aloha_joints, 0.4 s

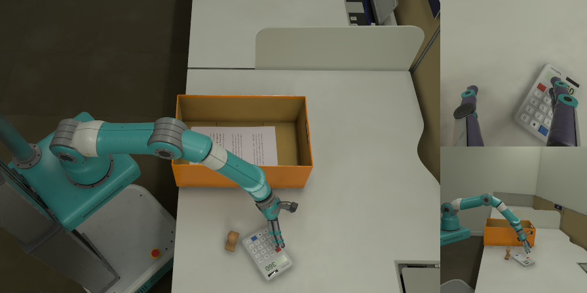R joints 54 64 68 -56 22 139, 376 -537 54, 11 -60 -80, -91 -39 16, 106, tips 0 -64 122, 10 62 123, -10 62 123. Torso joints 528. Camera -31 -682 1247, 34 35 -87, 72 -70 -1
[0.945, 1.125, 1.193, -0.985, 0.392, 2.417, 1.00, 0.000, -0.064, 0.122, 0.010, 0.062, 0.123, -0.010, 0.062, 0.123, 0.528]

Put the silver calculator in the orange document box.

[0.961, 1.097, 1.214, -1.019, 0.550, 2.642, 1.00, 0.000, -0.063, 0.122, 0.010, 0.062, 0.123, -0.010, 0.062, 0.123, 0.528]
